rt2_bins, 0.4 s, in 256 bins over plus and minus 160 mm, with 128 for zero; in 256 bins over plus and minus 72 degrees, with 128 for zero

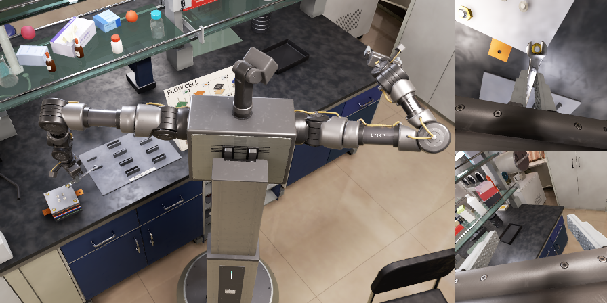R 405 -540 644, 93 -22 -29, -28 -94 -18, 110. L 166 701 89, 6 -3 -100, 70 71 2, 13. Base. Camera -1045 56 1710, 65 -1 -76, 3 -100 3

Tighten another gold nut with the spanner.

0 128 128 128 128 128 128 0 120 122 128 128 128 99 255 128 128 128
